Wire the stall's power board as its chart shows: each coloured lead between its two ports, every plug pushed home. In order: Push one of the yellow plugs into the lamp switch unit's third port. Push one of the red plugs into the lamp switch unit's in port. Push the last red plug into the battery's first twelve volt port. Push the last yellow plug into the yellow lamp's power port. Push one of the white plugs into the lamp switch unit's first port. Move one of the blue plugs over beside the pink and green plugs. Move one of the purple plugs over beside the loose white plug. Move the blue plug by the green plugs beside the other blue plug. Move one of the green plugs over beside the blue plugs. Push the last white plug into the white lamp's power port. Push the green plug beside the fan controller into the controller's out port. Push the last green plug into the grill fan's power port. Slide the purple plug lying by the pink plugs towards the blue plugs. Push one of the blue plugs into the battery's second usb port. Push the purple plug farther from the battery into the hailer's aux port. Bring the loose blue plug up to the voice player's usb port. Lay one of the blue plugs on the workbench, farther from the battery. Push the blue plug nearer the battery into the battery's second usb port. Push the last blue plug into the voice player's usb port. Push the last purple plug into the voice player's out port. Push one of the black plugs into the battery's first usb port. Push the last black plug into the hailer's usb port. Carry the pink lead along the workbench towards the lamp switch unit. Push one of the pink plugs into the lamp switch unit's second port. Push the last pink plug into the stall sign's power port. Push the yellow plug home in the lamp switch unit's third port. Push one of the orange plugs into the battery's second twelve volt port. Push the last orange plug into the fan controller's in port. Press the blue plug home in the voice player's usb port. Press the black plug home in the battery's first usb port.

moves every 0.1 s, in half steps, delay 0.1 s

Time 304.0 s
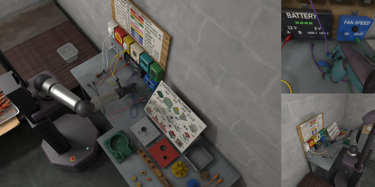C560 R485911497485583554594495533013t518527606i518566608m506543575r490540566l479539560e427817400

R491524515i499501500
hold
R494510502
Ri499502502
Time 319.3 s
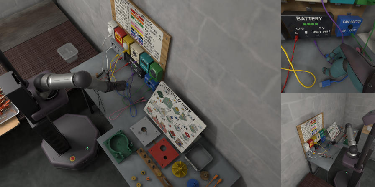C560 R470903497494586551599500512013t515527624i515567625m507543574r490540566l479539559e427783427

R525500535508548499500
R524500536508548499500
R524500536507550497500
R524500538507550497500
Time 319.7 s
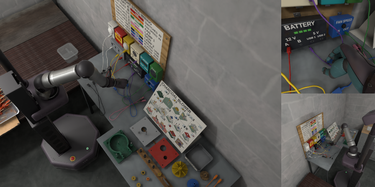C560 R475903503508583555599500486013t515527624i515567625m507543574r490540566l479539559e429781443

R524502538507550497500
R524502538507548497500
R524502536507548497500
R522500536506546498500
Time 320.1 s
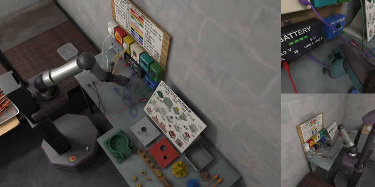C560 R480903509524581554592499460013t515527624i515567625m507543574r490540566l479539559e430782457

R517500530506540498500
R512500523504530498500
R507500512
hold
